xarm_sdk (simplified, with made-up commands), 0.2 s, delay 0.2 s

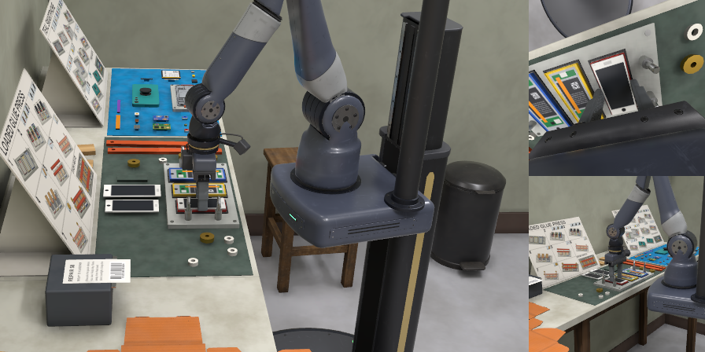R 361 7 32, -1 0 -100, 24 97 0, 48. Base. Camera 894 1560 900, -36 -82 -44, -93 37 7
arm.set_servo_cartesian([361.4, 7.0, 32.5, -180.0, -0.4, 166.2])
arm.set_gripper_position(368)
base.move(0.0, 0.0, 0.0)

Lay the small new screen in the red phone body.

arm.set_servo_cartesian([361.8, 6.8, 32.4, -179.5, -0.4, 166.2])
arm.set_gripper_position(451)
